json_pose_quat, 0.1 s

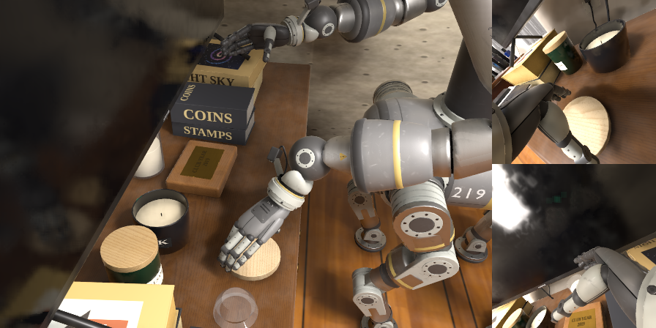R 530 -17 251, 35 90 -25, 94 -34 10, 81, tips 13 -10 103, 18 89 104, 3 90 105, -11 90 102, -24 88 86. L 474 317 28, 9 -6 -99, -72 -70 -2, 81, tips 13 22 97, 17 -99 100, 4 -101 98, -11 -102 95, -24 -98 78. Camera 403 858 643, 11 -78 -62, -99 -14 0
{"right": {"position": [0.530, -0.017, 0.251], "rotation": [0.319, -0.628, -0.480, -0.523], "gripper": 0.081, "thumb": [0.013, -0.010, 0.103], "index": [0.018, 0.089, 0.104], "middle": [0.003, 0.090, 0.105], "ring": [-0.011, 0.090, 0.102], "little": [-0.024, 0.088, 0.086]}, "left": {"position": [0.474, 0.317, 0.028], "rotation": [0.009, 0.920, -0.388, 0.051], "gripper": 0.081, "thumb": [0.013, 0.022, 0.097], "index": [0.017, -0.099, 0.100], "middle": [0.004, -0.101, 0.098], "ring": [-0.011, -0.102, 0.095], "little": [-0.024, -0.098, 0.078]}}

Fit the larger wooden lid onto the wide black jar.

{"left": {"position": [0.474, 0.317, 0.015], "thumb": [0.013, 0.026, 0.094], "index": [0.018, -0.108, 0.093], "middle": [0.004, -0.105, 0.096], "ring": [-0.010, -0.105, 0.092], "little": [-0.025, -0.102, 0.074]}}
